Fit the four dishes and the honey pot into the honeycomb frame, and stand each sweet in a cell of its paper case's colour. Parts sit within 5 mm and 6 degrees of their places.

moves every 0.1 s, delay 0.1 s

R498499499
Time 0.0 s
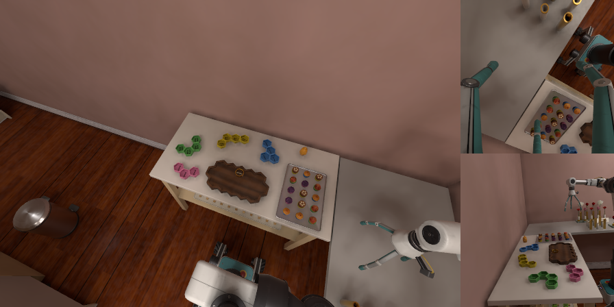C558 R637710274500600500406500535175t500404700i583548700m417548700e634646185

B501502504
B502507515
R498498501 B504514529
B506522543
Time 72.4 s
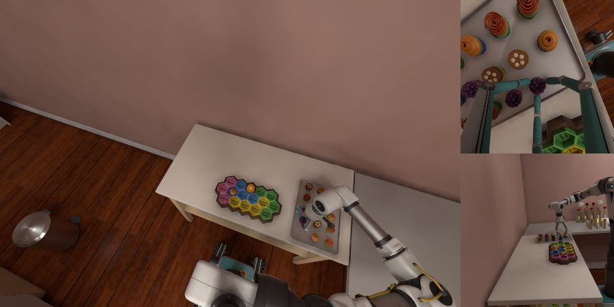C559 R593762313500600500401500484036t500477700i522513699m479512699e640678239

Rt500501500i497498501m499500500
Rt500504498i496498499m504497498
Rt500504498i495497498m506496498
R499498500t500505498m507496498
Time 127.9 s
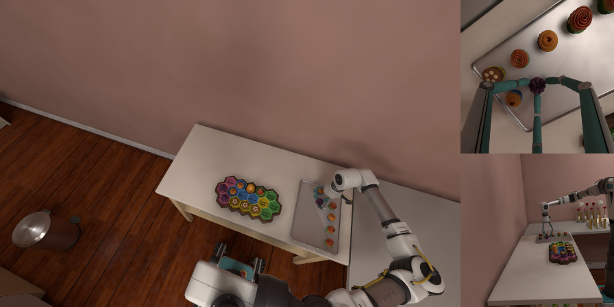C559 R620762337500600499401500484036t500476699i522513699m480512700e638677251

Rt500499500i496498500m500499500
Rt500503499i495497499m505497498
Rt500504498i495497498m506496497
Rm507497498
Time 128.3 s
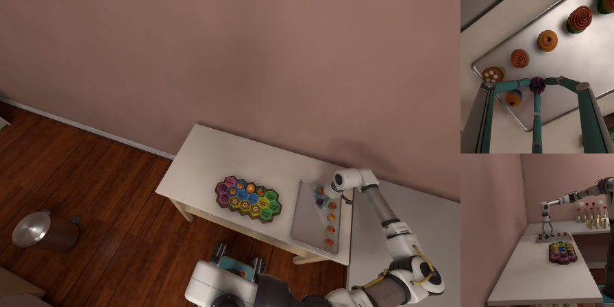C559 R620762337500600500401500484032t500477699i520511700m481510700e638677251

Rm505498499
R498495500m505497499
R496490500
R486485503
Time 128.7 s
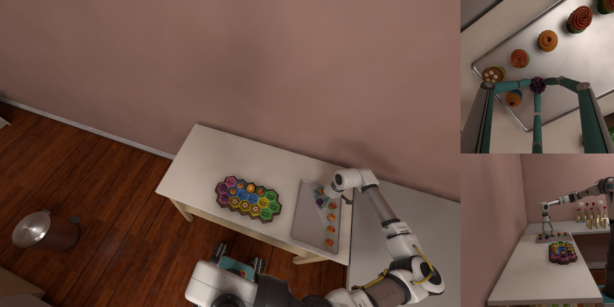C559 R620762337500600499401500484031t500478699i520512699m482511700e638677251

R472482505
R455481510
R443481512
R436482514
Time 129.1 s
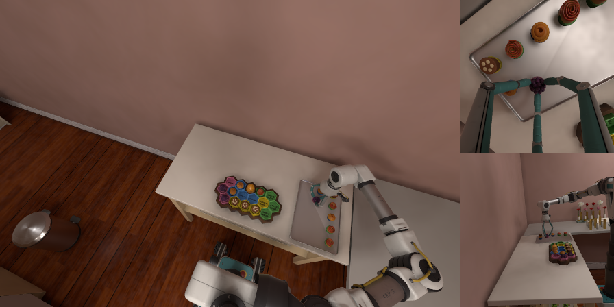C559 R609756340500600500401500484031t500478699i520511699m482511700e636676257

R434483514e485501535
R432484515e483500537
R432485514
R432485514
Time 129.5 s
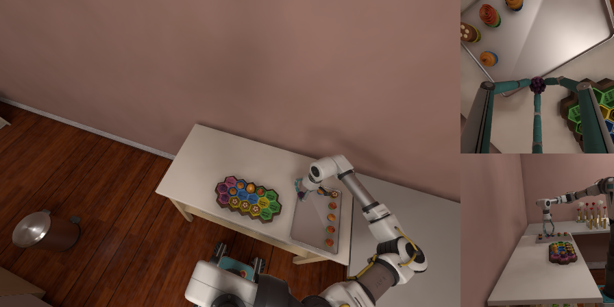C559 R590751344501600500401500484031t500478699i520511699m482511700e632677267

R433486514
R432485514
R432485514
R432485514
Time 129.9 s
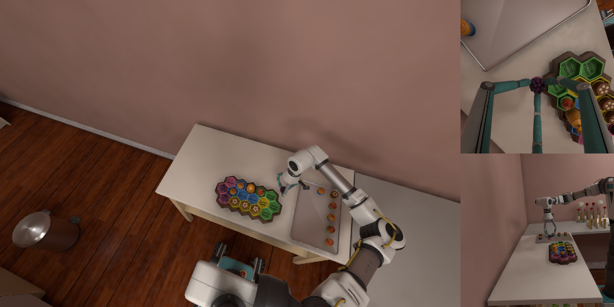C559 R567746349501600499401501484031t500478699i520511699m482511700e622677281

R433485514
R433485514
R432485514
R432487514
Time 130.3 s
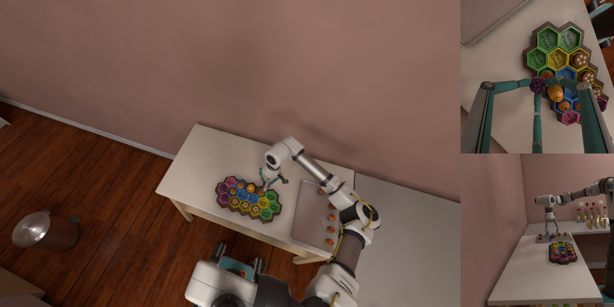C559 R541741355501600499401500484031t500478699i520511699m482511700e605677300

R432490515
R432496515501500500500
R433504514
R440518512
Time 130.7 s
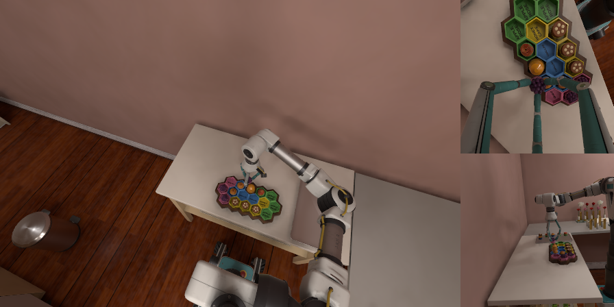C559 R520738360500600499401500484031t500478699i520511699m482511700e591676309

R450531510
R467540506
R483541503
R494534500t500503500i496497499m505495498
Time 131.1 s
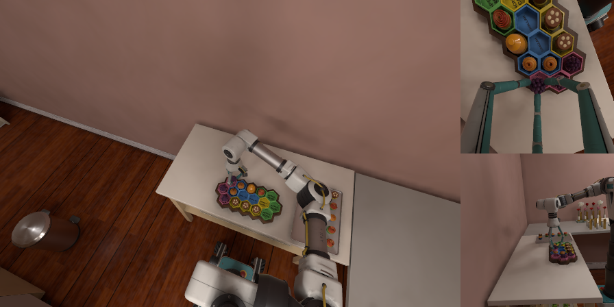C559 R503747364501600499401501484031t500478699i520511699m482511700e576679314

R498524500
R499515499
R499508499
R499504499m505498499
